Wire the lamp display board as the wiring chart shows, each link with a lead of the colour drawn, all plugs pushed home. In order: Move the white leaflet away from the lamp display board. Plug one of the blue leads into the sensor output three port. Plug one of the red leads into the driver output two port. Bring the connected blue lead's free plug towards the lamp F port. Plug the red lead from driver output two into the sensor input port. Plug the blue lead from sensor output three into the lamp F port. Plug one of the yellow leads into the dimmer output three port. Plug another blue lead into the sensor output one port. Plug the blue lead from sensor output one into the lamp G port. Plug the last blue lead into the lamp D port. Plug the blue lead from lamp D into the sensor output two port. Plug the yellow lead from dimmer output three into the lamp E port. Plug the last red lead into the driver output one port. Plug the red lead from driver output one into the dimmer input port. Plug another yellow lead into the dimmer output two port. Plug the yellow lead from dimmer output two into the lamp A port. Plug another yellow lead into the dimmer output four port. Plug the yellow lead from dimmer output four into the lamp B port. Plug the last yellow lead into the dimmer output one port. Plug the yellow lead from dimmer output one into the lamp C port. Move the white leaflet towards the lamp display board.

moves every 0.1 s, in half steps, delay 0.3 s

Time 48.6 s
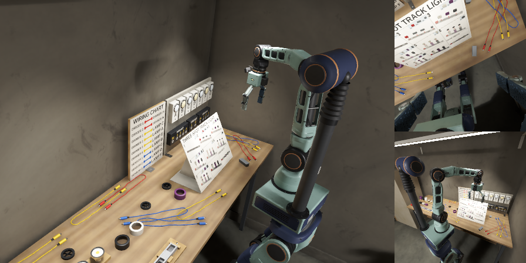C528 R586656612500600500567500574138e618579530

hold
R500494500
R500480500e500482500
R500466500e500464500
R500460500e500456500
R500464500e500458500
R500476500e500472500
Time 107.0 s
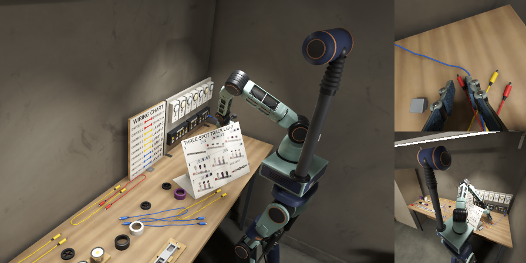C528 R575746677529584547585500448028e556622587

R500522502
R502514500
hold
R500512500500500500490
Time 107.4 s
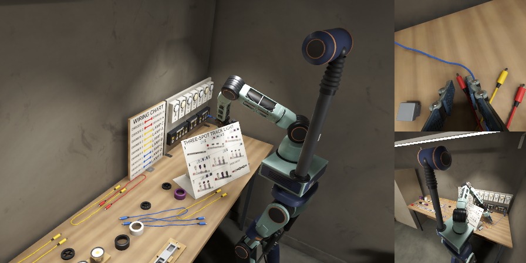C528 R575754679528584547586501448028e554627591

R500512500500500500490
R502512500500500500490
R498512502498500502478
R498512502
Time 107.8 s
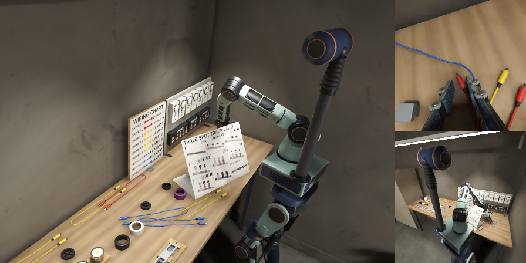C528 R575754679528584547586501448028e554628590

hold
R498510500500498500500
hold
R498510500500500500500
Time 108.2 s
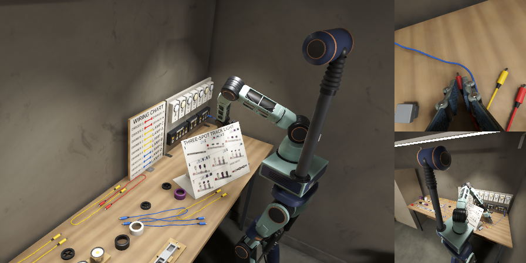C528 R576755679528584547585501448011e555628591

hold
hold
R498486500
R498458502
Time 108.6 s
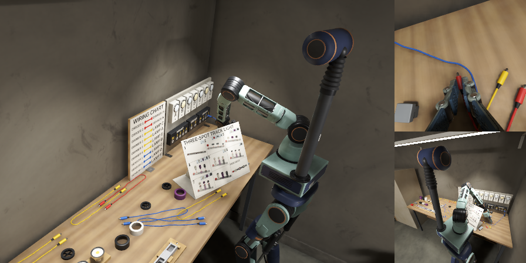C528 R576755679528584547586501448011e554628591

R497428504498496502500
R495420503493492503500
R492440511485482503500
R483462517477472506500
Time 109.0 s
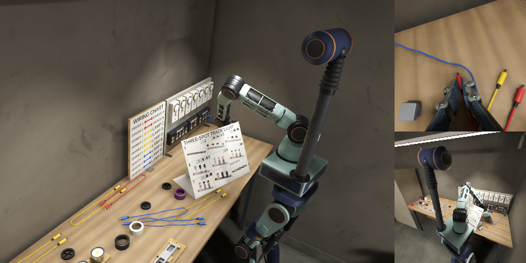C528 R575751679528584547586501448011e555624590

R477476522470464507500
R477480522470462509500
R475482524469460510500
R473482523472458509500
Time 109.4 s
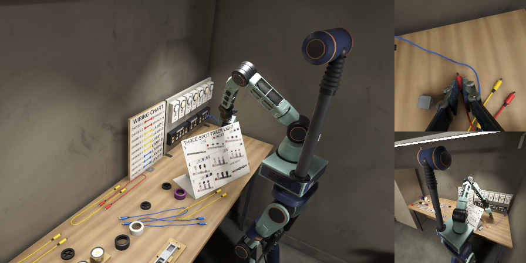C528 R573737682518590540593498463011e573605601

R473480525478456508500
R472480527483454505500
R472480529489452502500
R472482529493450503500
